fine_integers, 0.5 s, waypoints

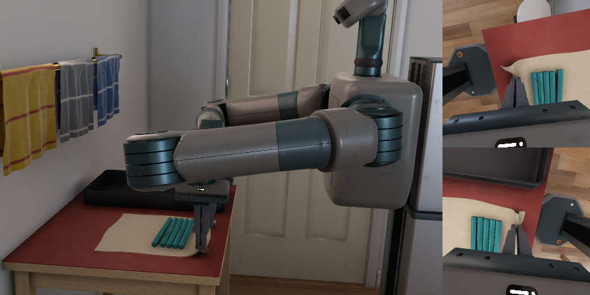R 434 -82 13, 0 0 -100, -100 -1 0, 6. L 433 62 13, 0 0 -100, 100 0 0, 3. Base. Camera 272 1220 539, 10 -97 -23, -99 -11 3
43356,-8210,1316,22254,-22127,31,574,43278,6153,1328,-22177,-22188,-25,268,0,0,0

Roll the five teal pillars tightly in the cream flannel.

43570,-8231,1040,22225,-22166,-4,0,43512,6195,1056,-22205,-22242,24,464,24,-5,0
